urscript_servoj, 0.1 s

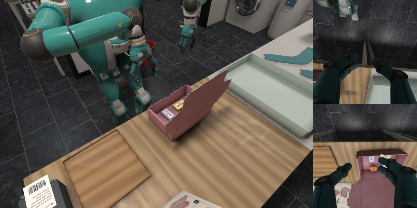R joints 97 51 -67 113 81 -91 -7, 455 -79 993, 25 1 -97, 0 100 1, 62, tips 0 -40 146, 12 39 146, -12 39 147. L joints 51 78 -31 132 84 -97 -27, 355 278 936, 7 0 -100, 0 100 0, 29, tips 0 24 146, 12 -23 147, -12 -23 147. Torso joints 465. Base. Camera 932 -398 1480, -52 40 -75, 63 78 -2
servoj([1.6846, 0.8865, -1.1735, 1.9758, 1.4211, -1.5880, -0.1213]) # right
rq_move(129) # right
set_thumb([0.000, -0.040, 0.146]) # right
set_index([0.012, 0.039, 0.146]) # right
set_middle([-0.012, 0.039, 0.147]) # right
servoj([0.8867, 1.3561, -0.5425, 2.3017, 1.4742, -1.6854, -0.4783]) # left
rq_move(196) # left
set_thumb([0.000, 0.024, 0.146]) # left
set_index([0.012, -0.023, 0.147]) # left
set_middle([-0.012, -0.023, 0.147]) # left
set_torso([0.465])
set_base([0.000, 0.000, 0.0000])

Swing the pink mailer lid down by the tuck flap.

servoj([1.6889, 0.8928, -1.1693, 1.9828, 1.4234, -1.5881, -0.1411]) # right
set_thumb([0.000, -0.039, 0.146]) # right
set_index([0.012, 0.038, 0.147]) # right
set_middle([-0.012, 0.038, 0.147]) # right
servoj([0.9004, 1.3406, -0.5495, 2.2968, 1.4666, -1.6917, -0.4706]) # left
set_middle([-0.012, -0.022, 0.147]) # left
set_base([0.002, 0.001, -0.0007])
